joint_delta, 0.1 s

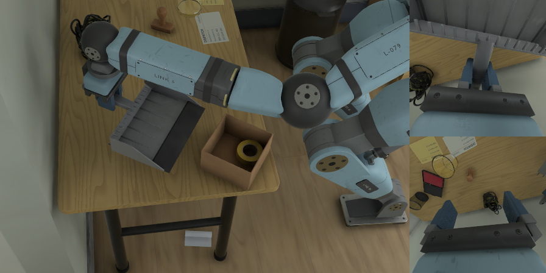R joints 89 12 -83 78 -93 96 -115, 650 -1 298, 0 0 -100, 0 100 0, 94. L joints 65 24 -58 53 60 -92 -3, 789 307 119, 1 -1 -100, 41 91 -1, 20. Torso joints 216. Camera 634 1045 1011, -5 -58 -81, -100 1 5

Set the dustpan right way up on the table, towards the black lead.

L487472493438483539475493
